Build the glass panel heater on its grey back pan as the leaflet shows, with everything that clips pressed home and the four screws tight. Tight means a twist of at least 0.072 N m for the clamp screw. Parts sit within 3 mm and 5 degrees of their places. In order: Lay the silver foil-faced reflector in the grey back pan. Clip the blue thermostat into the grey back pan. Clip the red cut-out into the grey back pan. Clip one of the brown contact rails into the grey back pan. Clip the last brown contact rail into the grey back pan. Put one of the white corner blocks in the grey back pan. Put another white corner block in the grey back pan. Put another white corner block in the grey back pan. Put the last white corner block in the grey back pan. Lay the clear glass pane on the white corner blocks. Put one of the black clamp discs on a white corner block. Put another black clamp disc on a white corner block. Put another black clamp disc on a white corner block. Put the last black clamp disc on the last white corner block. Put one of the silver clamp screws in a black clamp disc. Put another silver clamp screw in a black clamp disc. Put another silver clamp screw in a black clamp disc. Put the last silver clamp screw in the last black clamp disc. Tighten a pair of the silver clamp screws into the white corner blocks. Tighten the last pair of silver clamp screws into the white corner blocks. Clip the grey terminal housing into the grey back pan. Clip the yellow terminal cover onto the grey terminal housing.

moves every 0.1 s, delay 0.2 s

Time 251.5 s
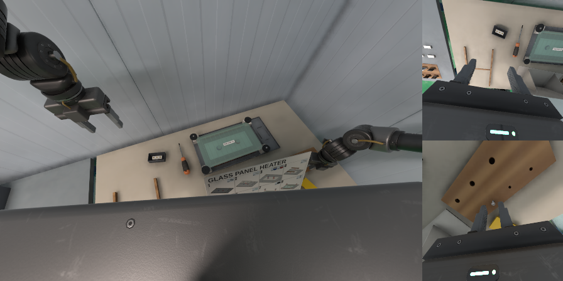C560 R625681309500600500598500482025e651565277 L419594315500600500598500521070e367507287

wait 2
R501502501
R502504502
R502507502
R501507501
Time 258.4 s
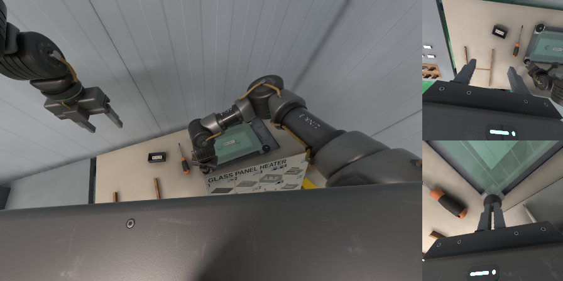C560 R493676309500600500598500483007e542579331 L419593315500600500598500521070e367507287

R500508500
R500507499
R500504499
R500502500
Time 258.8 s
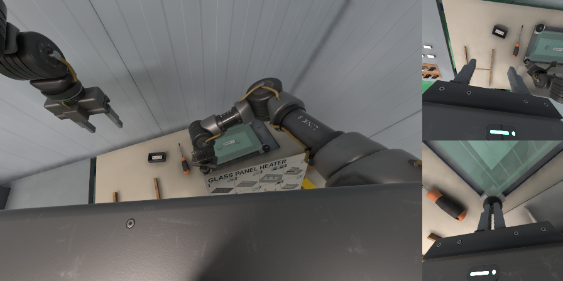C560 R493679309500600500598500483007e542581330 L419593315500600500598500521070e367507287

hold
hold
R500502500500500500512
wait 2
R500501500
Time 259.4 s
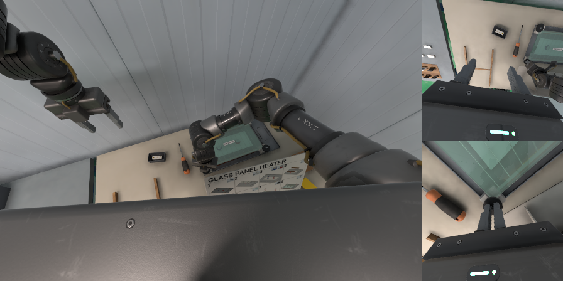C560 R493679309500600500598500483010e542581330 L419593315500600500598500521070e367507287

hold
R500497499
R501494500
R501490500
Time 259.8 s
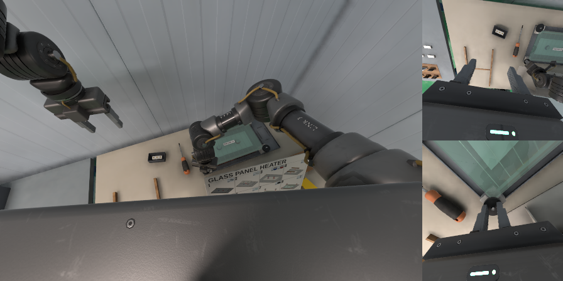C560 R493679308500600500598500483019e542581330 L419593315500600500598500521070e367507287

R504489501
R509490501500501500500
R517493504500501500506
R529495506500502500500
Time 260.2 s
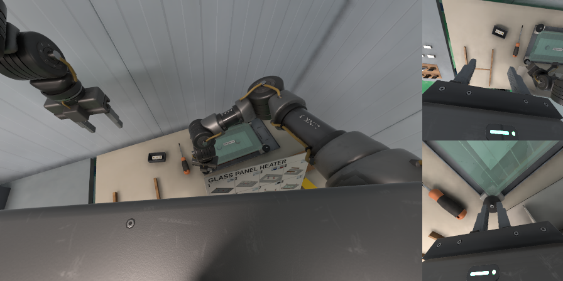C560 R495676309500600500598500482019e544579331 L419593315500600500598500521070e367507287

R540498509500503500500
R551499511500503500500
R557500512500503500500e556492506
R562499513500504500500
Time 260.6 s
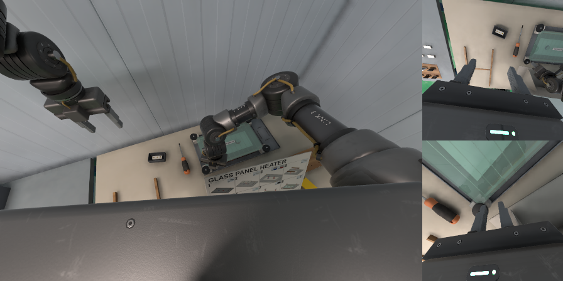C560 R508674312500600500598500479025e558577333 L419594315500600500598500521070e367507287

R562499513500504500500
R562498513500504500500
R562499513500504500500
R562499513500504500500e563488485
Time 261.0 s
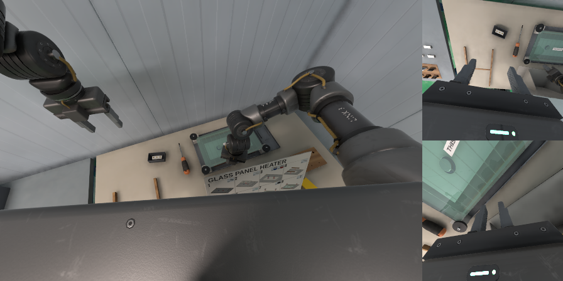C560 R532674316500600500597500474025e582573333 L419593315500600500598500521070e367507287

R563499514500504500500
R563499513500504500500
R563499513499504500500
R562499513500504499500
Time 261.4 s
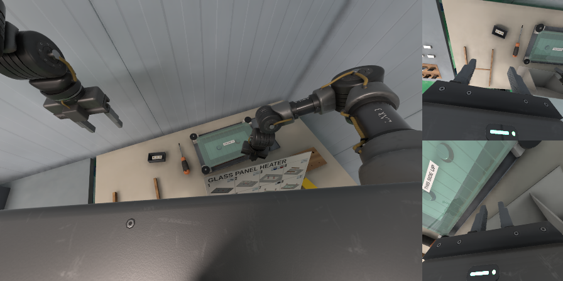C560 R555673321500600500595500469025e606569325 L419593315500600500598500521070e367507287

R562499514500504499500e547485471
R562499513500504500500e544487468
R562499512500504500500e545494462
R562498508500505500500
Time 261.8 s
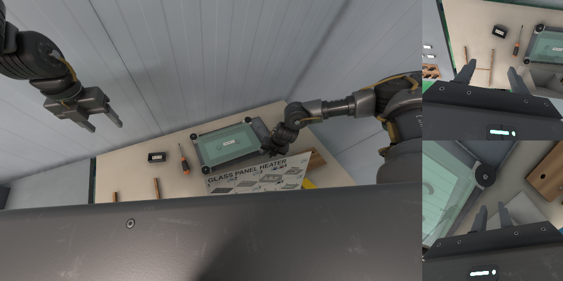C560 R579673326500600500593500464025e625564313 L419593315500600500598500521070e367507287

R562498504500507500500
R556497495500508500500
R548497486500510500500
R536497475500511499500
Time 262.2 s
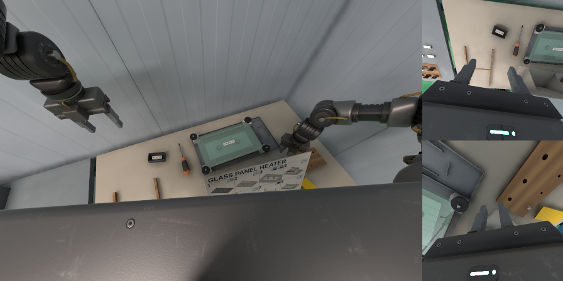C560 R602672327499600499590500457025e639563299 L419593315500600500598500521070e367507287

R524498466500512499500
R514502462500512499500
R507506463500511500500
R503512471500509500500
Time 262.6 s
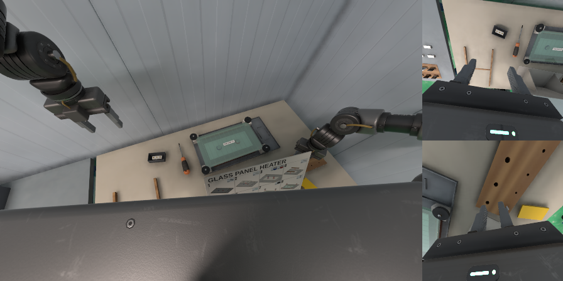C560 R613672316500600499583499444025e648562285 L419593315500600500598500521070e367507287

R502517479500506500500
R501519488500504500500
R500517493
R499512497
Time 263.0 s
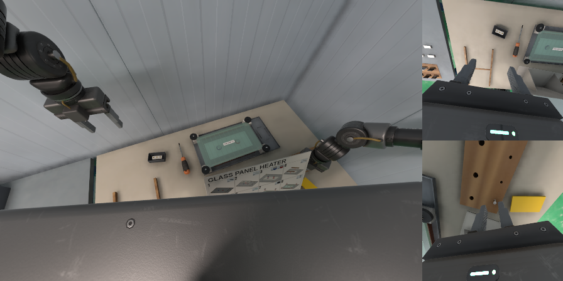C560 R614678307500600500577500436025e649564281 L419593315500600500598500521070e367507287

R500508498
hold
hold
hold
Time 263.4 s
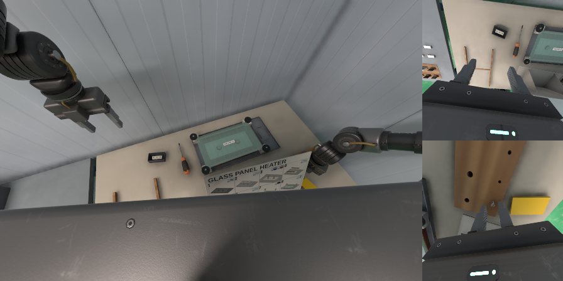C560 R614681306500600500576500436025e649566281 L419593315500600500598500521070e367507287

R500500500
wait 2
R500503500
R500506500
R500508500
R500507500
hold
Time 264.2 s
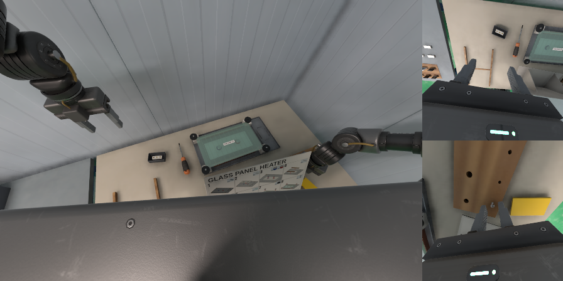C560 R614683306500600499577499436025e648567282 L419593315500600500598500521070e367507287

hold
R500500500
R500500500500500500475
hold
hold
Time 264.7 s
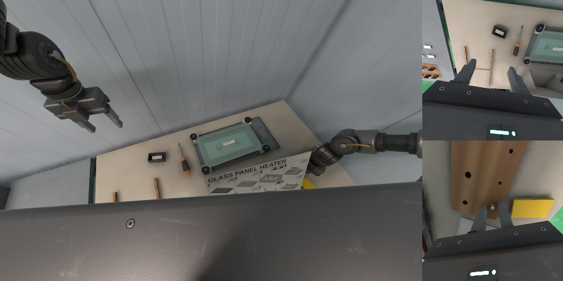C560 R614684306500600500577500436025e648568283 L419593315500600500598500521070e367507287

hold
hold
hold
hold
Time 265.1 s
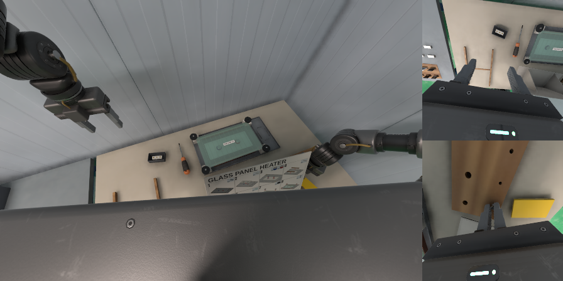C560 R614684306500600500577500436007e648568282 L419593315500600500598500521070e367507287

hold
R500495500
R500488500
R500476501
R498467505
R496461516
R494462529500500500500
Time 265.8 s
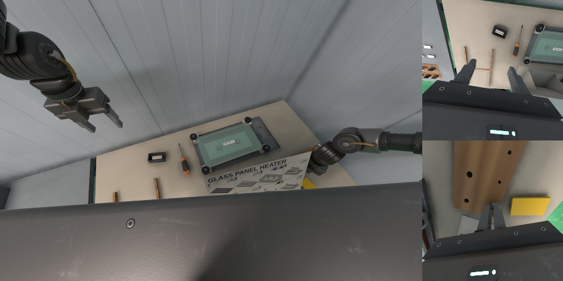C560 R614678306500600500576500436007e650564279 L419593315500600500598500521070e367507287

R492465543
R490469550
R486472554500500500500
R482474553
